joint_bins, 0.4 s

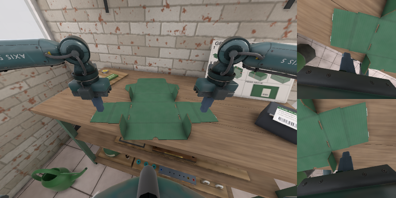R joints 115 54 -100 115 -72 93 -120, 397 -218 83, 0 1 -100, 0 -100 -1, 0. L joints 121 48 -106 114 -70 88 -118, 400 188 84, 1 0 -100, -1 -100 0, 0. Torso joints 261. Base. Head 0 38. Camera 116 0 351, 79 0 -62, 0 -100 0

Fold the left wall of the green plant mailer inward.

114 146 117 95 107 122 77 0 111 149 118 100 106 126 80 0 127 128 128 128 128 128
